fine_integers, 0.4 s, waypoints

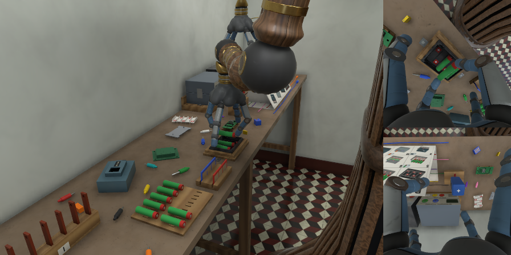R 517 -543 281, 0 0 -100, 71 71 0, 121, tips 0 -70 179, 146 0 158, 0 70 179, -146 0 158. L 409 -101 83, 0 1 -100, -100 0 0, 60, tips 0 40 178, 115 0 177, 0 -39 178, -116 0 177. Base. Camera 35 820 513, 46 -80 -39, -88 -47 -5
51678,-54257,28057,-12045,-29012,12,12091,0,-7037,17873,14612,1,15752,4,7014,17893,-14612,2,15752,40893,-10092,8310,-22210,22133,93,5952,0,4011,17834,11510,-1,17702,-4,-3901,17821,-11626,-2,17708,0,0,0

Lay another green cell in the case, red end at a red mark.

51719,-54226,28075,-12048,-29024,19,12075,0,-7008,17870,14605,1,15764,4,7055,17895,-14605,2,15764,41363,-13306,7717,-22228,22165,-19,4501,0,3281,17582,11501,-1,17709,-2,-2897,17449,-11667,-2,17687,16,-6,-1
